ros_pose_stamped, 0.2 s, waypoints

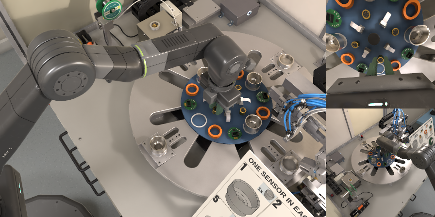R 777 41 48, 1 0 -100, 26 -97 0, 18. Base. Camera 479 -371 877, 16 48 -86, 93 -36 -3
pose: {position: {x: 0.7767, y: 0.0414, z: 0.0480}, orientation: {x: 0.991, y: 0.131, z: 0.003, w: 0.001}}
gripper: {position: 0.0175}
base: {forward: 0.0000, left: 0.0000, turn_left: 0.000}

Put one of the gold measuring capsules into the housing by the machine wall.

pose: {position: {x: 0.7570, y: 0.0378, z: 0.0771}, orientation: {x: 0.991, y: 0.131, z: 0.002, w: 0.001}}
gripper: {position: 0.0000}
base: {forward: 0.0001, left: 0.0000, turn_left: 0.000}
